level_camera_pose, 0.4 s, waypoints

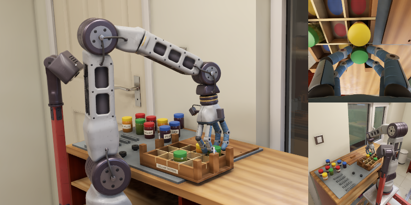R 176 523 1588, 8 99 -8, 72 0 69, 34, tips 19 -25 146, 18 25 146, -18 24 146, -18 -24 147. Base. Camera 601, -1 22 98, 100 5 0
R544631647508599492572500569034t500500500i500500500m500500500r500500500 B500500500

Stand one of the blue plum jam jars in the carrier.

R542619655509599492566500575052t499491500i500509500m500510500r500490500
